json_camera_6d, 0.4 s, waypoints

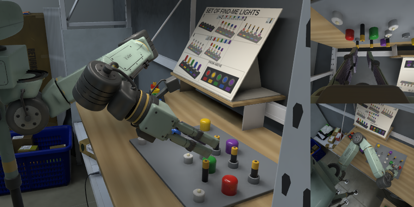R 99 79 597, 83 45 33, -20 -32 93, 25. Base. Camera 376, -1 -94 -33
{"arm": {"position": [0.099, 0.079, 0.597], "rotation": [-0.523, 0.833, 0.180, -0.195, -0.322, 0.926], "gripper": 0.025}, "base": [0.000, 0.000, 0.000]}

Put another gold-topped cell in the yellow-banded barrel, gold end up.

{"arm": {"position": [0.103, 0.080, 0.599], "rotation": [-0.827, 0.562, 0.018, -0.195, -0.318, 0.928], "gripper": 0.025}, "base": [0.000, 0.000, 0.000]}
